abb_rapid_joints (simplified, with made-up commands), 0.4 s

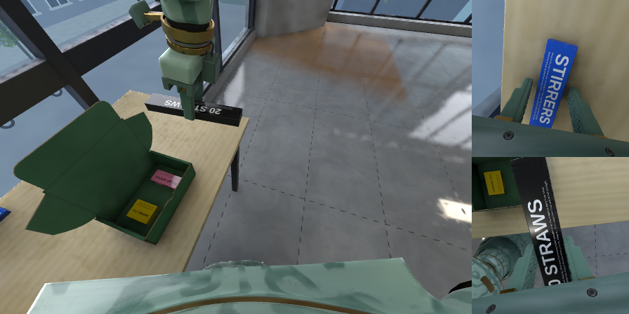R joints 133 4 -108 90 147 -80 26, 438 67 1108, 6 16 -98, 96 -29 1, 35. L joints 67 81 -102 46 131 -59 -49, 306 761 796, 5 12 -99, -41 -90 -13, 47. Torso joints 311. Base. Camera 148 -4 1336, 57 -3 -82, -6 -100 0
T_ROB_R: MoveAbsJ [132.7,4.3,-108.3,90.3,146.8,-79.6,25.9], v10, fine, tool0;
T_ROB_R: g_MoveTo 35.0;
T_ROB_L: MoveAbsJ [67.5,81.4,-102.3,46.3,131.1,-59.0,-49.4], v10, fine, tool0;
T_ROB_L: g_MoveTo 47.4;
Set_torso [311.1];
Set_base [0.0,0.0,0.0];

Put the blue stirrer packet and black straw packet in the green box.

T_ROB_R: g_MoveTo 32.8;
T_ROB_L: MoveAbsJ [67.5,81.7,-102.4,46.9,130.4,-58.4,-49.0], v10, fine, tool0;
T_ROB_L: g_MoveTo 41.5;
